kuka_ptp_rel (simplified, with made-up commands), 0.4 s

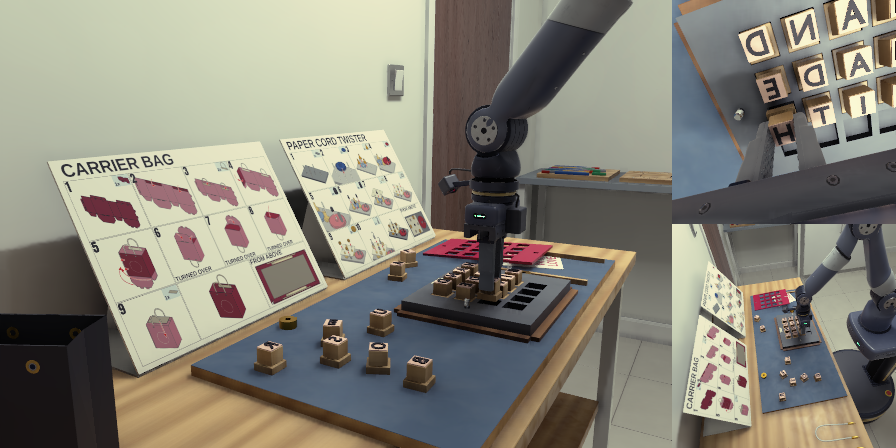R joints 8 36 106 0 38 -8, 428 -51 72, 0 0 -100, 0 -100 0, 22. Torso joints 511. Base. Camera 154 784 337, 54 -82 -20, -84 -55 -1

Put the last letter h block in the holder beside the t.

PTP_REL {A1 -0.09, A2 1.37, A3 0.28, A4 0.01, A5 -1.65, A6 0.07}
GRIP(0.0)
